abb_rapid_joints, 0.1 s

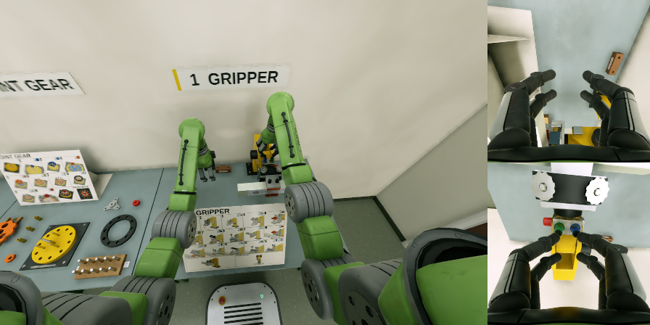R joints -3 16 74 27 54 -139 -39, 622 -163 1082, 15 2 -99, -10 100 1, 25, tips 18 -21 146, 18 21 146, -18 20 146, -18 -21 146. L joints -8 14 48 57 75 -161 -96, 577 108 1013, 3 -7 -100, 100 5 3, 40, tips 18 28 147, 18 -28 147, -18 -28 147, -18 28 146. Torso joints 766. Base. Camera 113 -7 1609, 65 -6 -76, -9 -100 0
T_ROB_R: MoveAbsJ [-3.4,15.9,74.4,26.6,53.5,-138.6,-39.0], vmax, fine, tool0;
T_ROB_R: g_MoveTo 25.5;
T_ROB_R: Set_thumb [18.4,-20.7,146.4];
T_ROB_R: Set_index [18.4,20.8,146.4];
T_ROB_R: Set_middle [-18.4,20.3,146.3];
T_ROB_R: Set_ring [-18.4,-20.5,146.1];
T_ROB_L: MoveAbsJ [-8.5,14.3,48.4,57.3,75.4,-160.9,-95.6], vmax, fine, tool0;
T_ROB_L: g_MoveTo 40.4;
T_ROB_L: Set_thumb [18.4,28.4,146.6];
T_ROB_L: Set_index [18.4,-28.0,147.0];
T_ROB_L: Set_middle [-18.4,-28.0,146.6];
T_ROB_L: Set_ring [-18.4,27.9,146.4];
Set_torso [765.5];
Set_base [0.0,0.0,0.0];

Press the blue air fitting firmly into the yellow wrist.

T_ROB_R: MoveAbsJ [-3.7,16.3,73.2,27.5,54.9,-139.5,-45.8], vmax, fine, tool0;
T_ROB_R: g_MoveTo 25.8;
T_ROB_R: Set_thumb [18.4,-20.5,146.4];
T_ROB_R: Set_index [18.4,20.7,146.6];
T_ROB_R: Set_middle [-18.4,19.6,146.2];
T_ROB_R: Set_ring [-18.4,-19.8,146.0];
T_ROB_L: g_MoveTo 40.5;
T_ROB_L: Set_thumb [18.4,28.2,146.5];
T_ROB_L: Set_index [18.4,-27.9,147.0];
T_ROB_L: Set_middle [-18.4,-28.1,146.5];
T_ROB_L: Set_ring [-18.4,28.1,146.4];
